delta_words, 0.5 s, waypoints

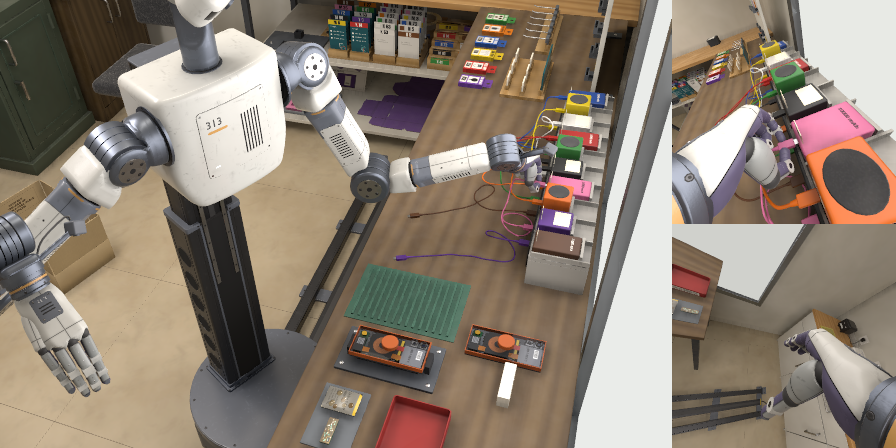R -457 865 685, 0 100 0, 67 0 -74, 96, tips 15 -12 123, 21 106 124, 4 106 125, -13 107 122, -28 104 102. L 444 1141 1395, 37 93 -7, -33 6 -94, 3, tips 17 -34 106, 18 -58 108, 7 -45 63, -10 -43 56, -22 -42 51. Base. Camera 1237, -4 66 75, 100 6 0

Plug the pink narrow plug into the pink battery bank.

R right 1 near 1 tipaway 0t500500500 L right 1 down 1 near 1 tipnear 1 ccw 1 close 3t503487493i502514492m500500500r500500500l500500500 B500501500
